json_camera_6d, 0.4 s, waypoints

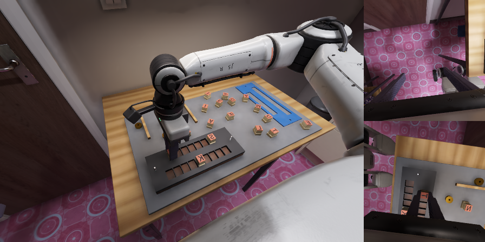R -33 96 459, -2 72 70, -41 -64 65, 23. L -418 194 258, 0 68 73, 90 -31 29, 128. Base. Head -25 47. Camera 461, 0 -68 -73
{"right": {"position": [-0.033, 0.096, 0.459], "rotation": [-0.910, 0.277, -0.310, -0.415, -0.641, 0.646], "gripper": 0.023}, "left": {"position": [-0.418, 0.194, 0.258], "rotation": [-0.429, -0.659, 0.617, 0.903, -0.314, 0.292], "gripper": 0.128}, "base": [0.000, 0.000, 0.000], "head": [-0.438, 0.820]}

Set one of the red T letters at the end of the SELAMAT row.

{"right": {"position": [-0.034, 0.100, 0.461], "rotation": [-0.910, 0.305, -0.281, -0.415, -0.670, 0.616], "gripper": 0.000}, "left": {"position": [-0.418, 0.194, 0.258], "rotation": [-0.429, -0.659, 0.618, 0.903, -0.315, 0.292], "gripper": 0.128}, "base": [0.000, 0.000, 0.000], "head": [-0.436, 0.820]}
